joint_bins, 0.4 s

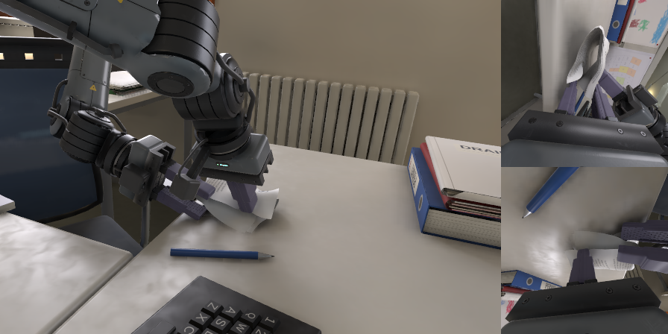R joints 32 17 -50 59 -46 -24 11, 522 -49 37, 19 46 -87, -97 24 -9, 0. L joints 26 -6 -120 40 60 -44 -20, 451 -58 29, 93 -12 -34, 33 -5 94, 30. Torso joints 529. Base. Camera 599 -557 291, -14 92 -36, 98 18 7

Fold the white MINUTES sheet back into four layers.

128 128 128 128 128 128 128 0 130 132 127 141 136 123 119 97 128 128 128 128
